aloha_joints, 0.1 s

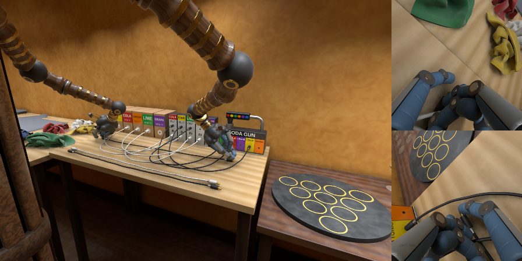R joints 42 59 -112 78 31 -100 -39, 662 -410 40, 2 -71 -71, -3 71 -71, 0, tips 0 24 143, 17 0 179, 0 -23 102, -18 -1 178. L joints 50 58 -115 80 27 -97 -41, 640 470 25, 3 71 -70, 2 70 71, 0, tips 0 -20 148, 18 0 179, 0 24 106, -18 1 179. Torso joints 525. Base. Camera -224 -607 429, 87 39 -29, 41 -91 1
[0.867, 1.010, -2.006, 1.394, 0.473, -1.690, -0.716, 0.00, 0.000, -0.020, 0.148, 0.018, 0.000, 0.179, 0.000, 0.024, 0.106, -0.018, 0.001, 0.179, 0.732, 1.021, -1.955, 1.358, 0.546, -1.742, -0.679, 0.00, 0.000, 0.024, 0.143, 0.017, 0.000, 0.179, 0.000, -0.023, 0.102, -0.018, -0.001, 0.178, 0.525, 0.000, 0.000, 0.000]

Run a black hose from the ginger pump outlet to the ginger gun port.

[0.848, 0.998, -1.997, 1.398, 0.473, -1.709, -0.704, 0.00, 0.000, -0.028, 0.135, 0.018, 0.000, 0.179, 0.000, 0.026, 0.113, -0.018, 0.000, 0.179, 0.718, 1.007, -1.957, 1.327, 0.537, -1.721, -0.678, 0.00, 0.000, 0.033, 0.130, 0.017, 0.000, 0.179, 0.000, -0.024, 0.109, -0.017, -0.001, 0.178, 0.525, 0.000, 0.000, 0.000]
